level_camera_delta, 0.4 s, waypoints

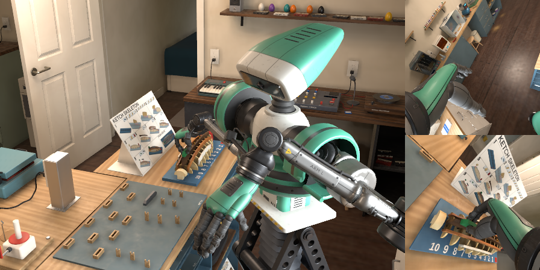R -87 944 1893, 9 97 22, -88 -3 47, 9, tips 14 33 125, 24 55 126, 6 58 125, -10 43 55, -22 42 50. L 36 588 788, 1 100 0, 82 -1 57, 96, tips 15 12 123, 21 -106 124, 4 -106 125, -12 -107 122, -28 -104 102. Base. Camera 1074, 0 42 91, 100 1 0

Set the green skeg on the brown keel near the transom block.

R500502500500500500503t500498500i500502500m500502500r500500500l500500500 L500500500 B500500500
